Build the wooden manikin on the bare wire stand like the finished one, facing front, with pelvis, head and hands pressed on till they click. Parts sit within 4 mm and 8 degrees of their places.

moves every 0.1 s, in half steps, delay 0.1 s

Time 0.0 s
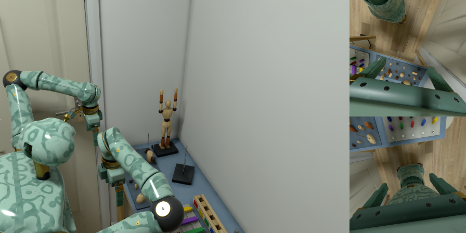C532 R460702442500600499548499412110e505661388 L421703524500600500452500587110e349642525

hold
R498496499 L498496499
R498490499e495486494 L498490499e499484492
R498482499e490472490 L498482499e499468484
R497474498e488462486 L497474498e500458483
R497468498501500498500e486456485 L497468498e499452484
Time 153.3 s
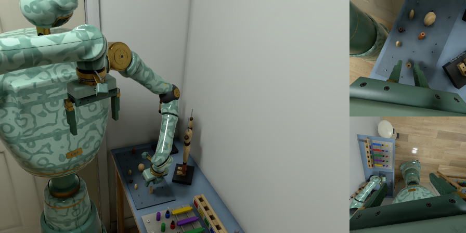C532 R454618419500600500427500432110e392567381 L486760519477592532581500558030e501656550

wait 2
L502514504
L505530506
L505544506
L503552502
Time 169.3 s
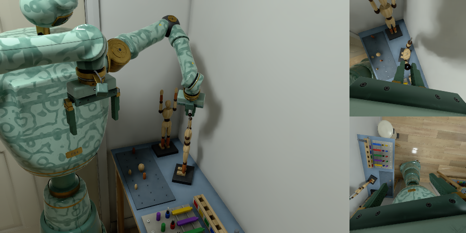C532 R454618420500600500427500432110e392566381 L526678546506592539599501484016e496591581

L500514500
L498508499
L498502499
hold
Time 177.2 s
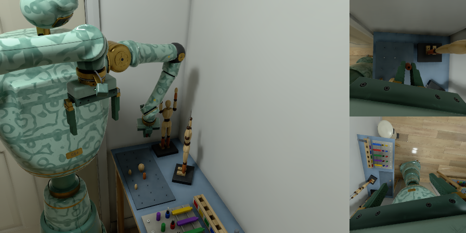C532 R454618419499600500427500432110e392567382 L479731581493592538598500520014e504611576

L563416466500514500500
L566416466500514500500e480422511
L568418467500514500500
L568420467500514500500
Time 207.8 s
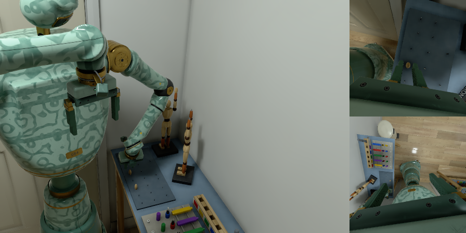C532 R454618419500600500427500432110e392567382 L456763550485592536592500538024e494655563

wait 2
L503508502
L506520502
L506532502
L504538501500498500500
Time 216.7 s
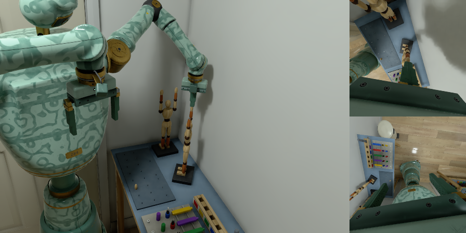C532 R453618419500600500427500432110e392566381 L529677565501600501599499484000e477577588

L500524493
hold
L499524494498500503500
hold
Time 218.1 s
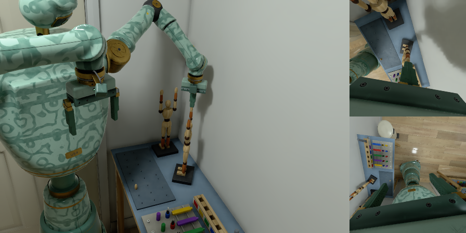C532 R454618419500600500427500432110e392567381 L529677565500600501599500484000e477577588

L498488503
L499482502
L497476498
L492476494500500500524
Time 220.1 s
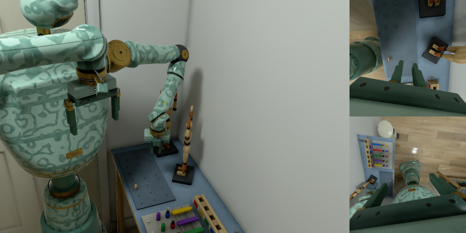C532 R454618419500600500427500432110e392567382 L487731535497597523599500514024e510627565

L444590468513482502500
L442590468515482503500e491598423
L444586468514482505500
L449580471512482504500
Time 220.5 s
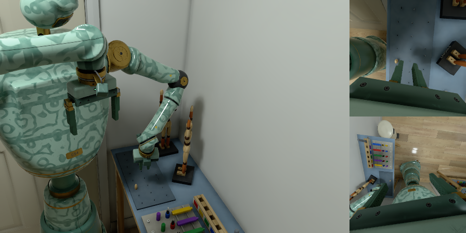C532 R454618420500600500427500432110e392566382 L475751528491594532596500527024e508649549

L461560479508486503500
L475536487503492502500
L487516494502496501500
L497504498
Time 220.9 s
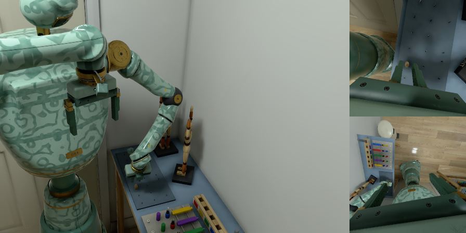C532 R454618419500600500427500432110e392567382 L467762525486592536594500535024e504657542

hold
hold
hold
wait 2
L503510502500498500500
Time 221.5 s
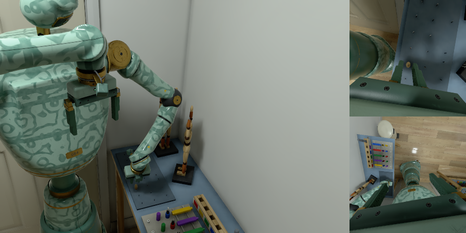C532 R454618419500600500427500432110e392567382 L467762524486592536594500535024e504657542

L507522505500494500500
L505534503500494500500
L503540502
L500536500500498500500
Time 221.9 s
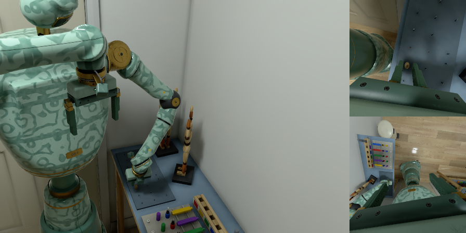C532 R454618419500600500427500432110e392567382 L468769525485592536592500538024e502660541

L500524500
L500510500
hold
L500500500
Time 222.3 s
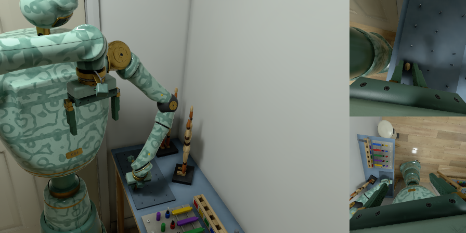C532 R454618419500600500427500432110e392567382 L469772525485592536592500539024e500662539

L500500500500500500476
hold
hold
L500500500
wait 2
L500484500
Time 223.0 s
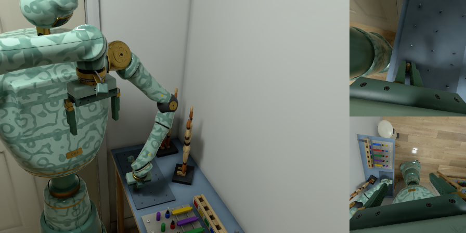C532 R454618419500600500427500432110e392567382 L469773525485592536592500539012e500662539

L502466501
L512438501500504500500
L525416503500508500500
L541404505500514500500
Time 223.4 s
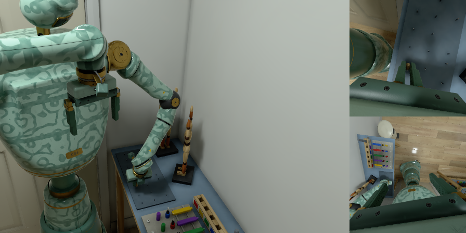C532 R454618419500600500427500432110e392567382 L470763525486592536593500537012e505655544

L553402505500516500500
L560402506502518501500
L561404507502518501500
L562404510502520501500
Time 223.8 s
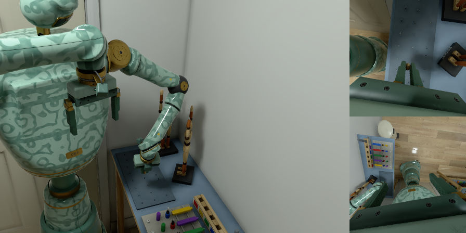C532 R454618419500600500427500432110e392567381 L482742526490592537597500526012e512639553

L561404511503520500500
L561406514501518498500
L560406518500518500500
L561406521502518501500
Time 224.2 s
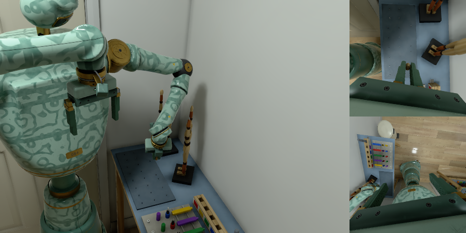C532 R454618419500600500427500432110e392567381 L495722528495592538599500513012e512624563

L561406524503518500500
L562408527501518498500
L562408527501518498500
L562408530502518501500
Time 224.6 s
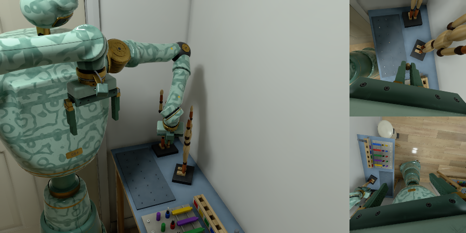C532 R454618419499600500427500432110e392567381 L508702533500592539600500500012e507610573

L560408533502518501500
L558412532500516500500e457464540
L554418528501516498500
L543438523501512498500
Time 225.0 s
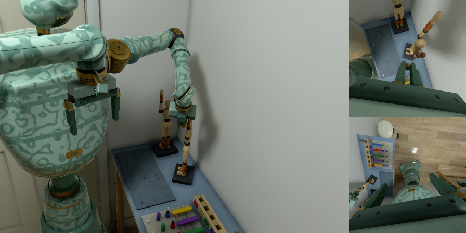C532 R454618419499600500427500432110e392567382 L521684539505592538599500488012e498601581

L527458517500508500500
L513480509
hold
hold
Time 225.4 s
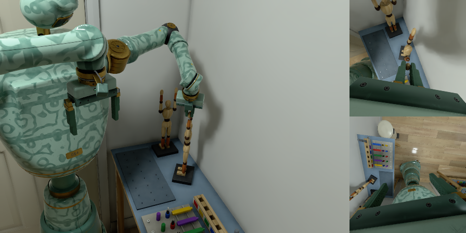C532 R454618419500600500427500432110e392567382 L526676542507592538598500483012e496599583

hold
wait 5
L500502510
L502504518
L502504518501498498500
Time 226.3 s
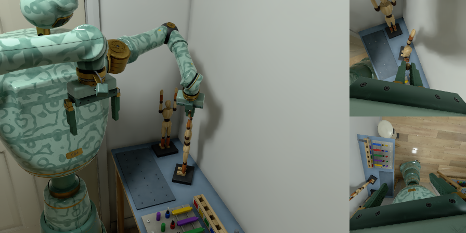C532 R454618419500600500427500432110e392567382 L526677544507592538599500483012e495599584

L501506516
L500508507
L499510502
L500514500
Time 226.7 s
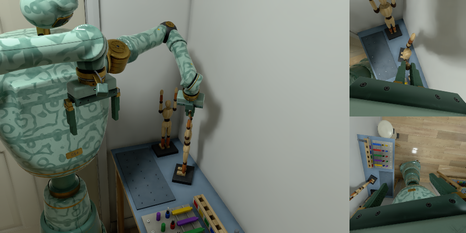C532 R454618419500600500427500432110e392567382 L526678546507592539599499484012e494598584

L500516500
hold
hold
hold
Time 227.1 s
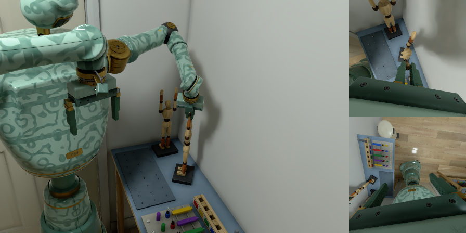C532 R454618419500600500427500432110e392567382 L526680546507592539599499484012e495599584

hold
L500502500
L500506500
L500508500
L500506500500500500510
L498504499500500500507
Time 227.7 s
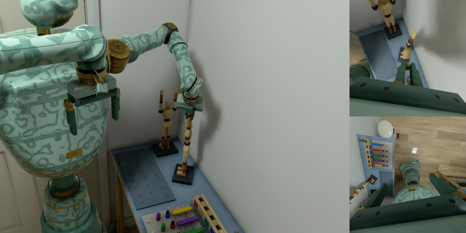C532 R454618419500600500427500432110e392567382 L526682546507592539599500484022e495599584

hold
hold
hold
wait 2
L499480502
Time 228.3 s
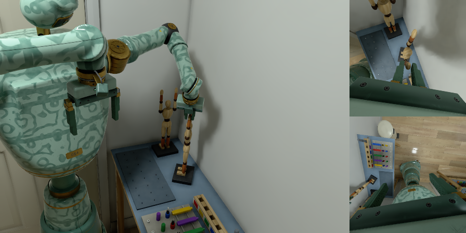C532 R454618419500600500427500432110e392567382 L526682546507592539599500484019e496599583

L499462502
L499458502
L499468502499500502500e486498510
L500484497488500504500
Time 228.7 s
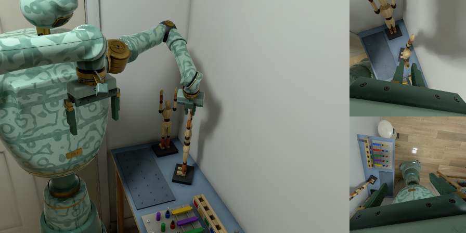C532 R454618419500600500427500432110e392567382 L526675546507592538599500484019e493597585

L501496496475500504481
L500502497470500504500
L498502499472500505500
L498504499480500503500
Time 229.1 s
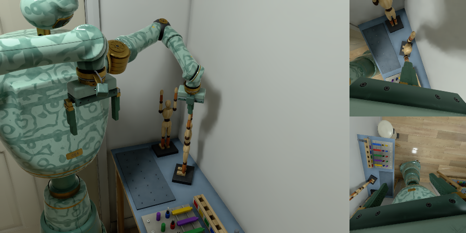C532 R454618420500600500427500432110e392567382 L526675545503598520599500484000e485597590

L498510499
L500516500
L500518503
L501516506
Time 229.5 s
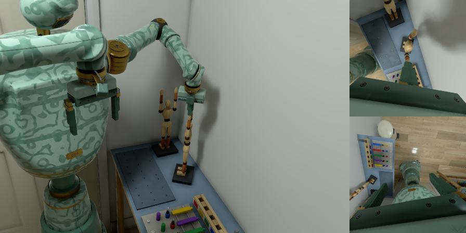C532 R454618419500600500427500432110e392567382 L526677545503599516599499484000e484597591

L500520510
L500522510502500501500
L502524511
hold
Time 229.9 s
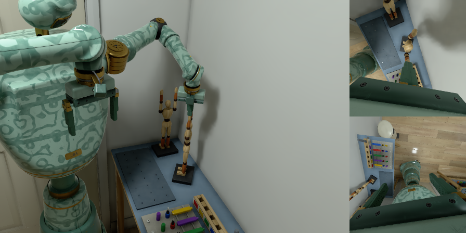C532 R453618419500600500427500432110e392567382 L526677545504599516599499483000e484597591

hold
L501526513
L501528513
hold
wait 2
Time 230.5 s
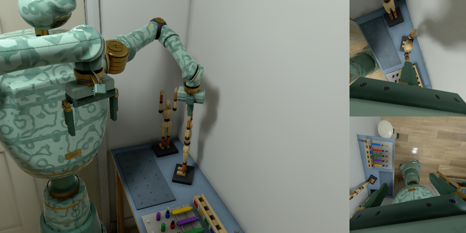C532 R453618419500600500427500432110e392567382 L526677545504599516599498483000e484597591

L502518511
L500510507
L500502503
L500496500
L498488499e503504500
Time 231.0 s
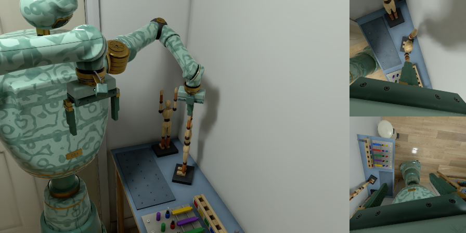C532 R454618420500600500427500432110e392567382 L526677545503599516599500484000e484597591

L498484499
L498484503
L498488513497500500500
L501492530489500502500
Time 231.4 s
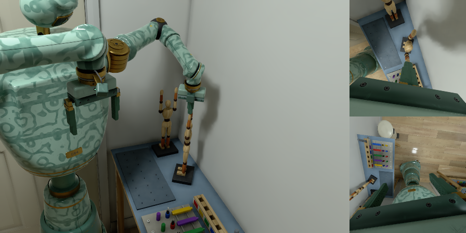C532 R454618419500600500427500432110e392566381 L526674545503599516599500484000e482596592

L504504542483500503500
L506528543480500503500
L508552533480500503500e474528513
L507564517486500502500
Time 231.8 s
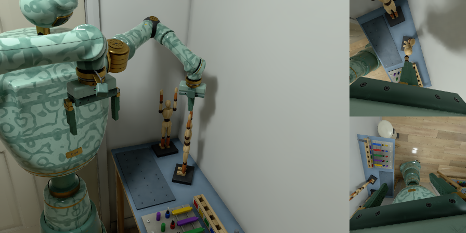C532 R454618420500600500427500432110e392566381 L527677554501600504599500484000e474599595

L505566503
L501550498
L500530500
L497512500
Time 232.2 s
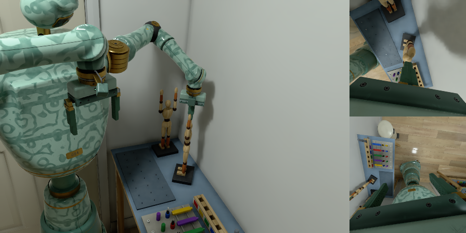C532 R454618419500600500427500432110e392567382 L528690555500600500599500484000e477602594

L497502500
L500500500
L500500500
hold
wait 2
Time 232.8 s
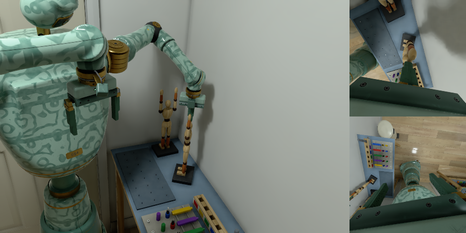C532 R454618419500600500427500432110e392567382 L528691555500600500599500484000e477602594

L500508503
L499518504
L499522504e503514500
L499518502e503512500
L500516500
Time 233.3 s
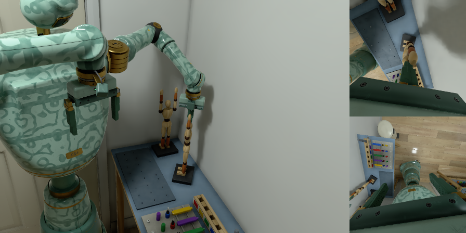C532 R454618419500600500427500432110e392567382 L528694556500600500599500484000e478604594

L500520500
L500524500
L500526500
hold
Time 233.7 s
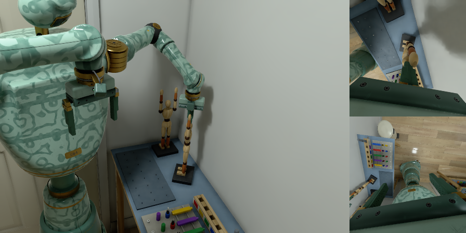C532 R453618419500600500427500432110e392567381 L527694556501600500599499484000e478604594

hold
L500528500
L500530500
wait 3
L500520500
L500510500
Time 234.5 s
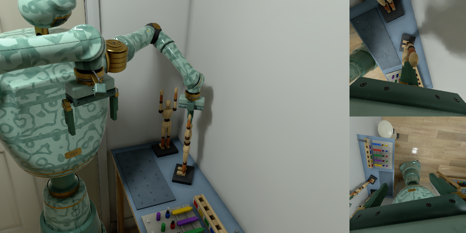C532 R453618419500600500427500432110e392567381 L527694556501600501599499484000e478604594

L500502500
L500494500
L500488500
L498482499
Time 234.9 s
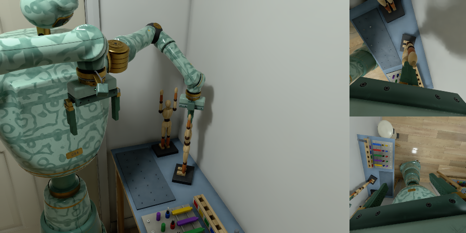C532 R454618419499600500427500432110e392567382 L528693556500600500599500483000e478603594

L497478500
L499472502
L500454500e484492506
L498436499e478486507
